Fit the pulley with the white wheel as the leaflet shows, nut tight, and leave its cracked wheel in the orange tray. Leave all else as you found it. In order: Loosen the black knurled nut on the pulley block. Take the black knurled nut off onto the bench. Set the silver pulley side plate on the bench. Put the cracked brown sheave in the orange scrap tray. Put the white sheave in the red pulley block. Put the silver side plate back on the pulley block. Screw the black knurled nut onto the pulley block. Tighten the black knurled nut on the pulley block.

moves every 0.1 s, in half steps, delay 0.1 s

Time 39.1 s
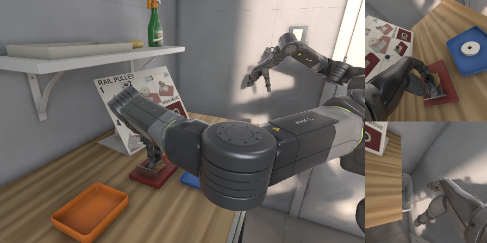C523 R592559495500600500449500586096t515488623i521606624m504606625r487607622l472604602e677541486 L479588389500600499480499402023t515471624i524432625m506433625r491459557l479459552e520542307

L502496502502396500500e529522465
L502498502500398500500r500498499
L500496502500398500500
L500498500500396500500
L500498502500392502500
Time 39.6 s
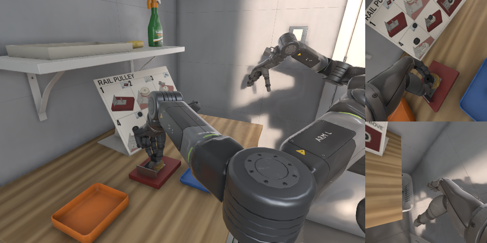C523 R592559495500600500449500586096t515488623i521606624m504606625r487607622l472604602e677541486 L479588389501600500568499427024t515472624i524433625m506434625r490457556l478458551e525545299

L500496500498386502500
L500496500498380500500
L498498500498378500500
L498498500498376500500e447458607
L500498500498376500500e454452614
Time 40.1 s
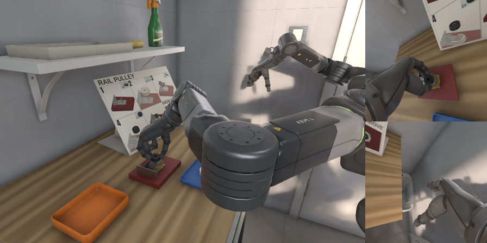C523 R592559495500600500449500586096t515488623i521606624m504606625r487607622l472604602e677541486 L480588389501600501600499501024t514472624i523433625m506434625r490457556l478458551e518540310

L500496498496374501500
L500496498496376499500
L500496498496376499500e481476604
L500496498498378498500e489472591
L502496498498394498500e495468576
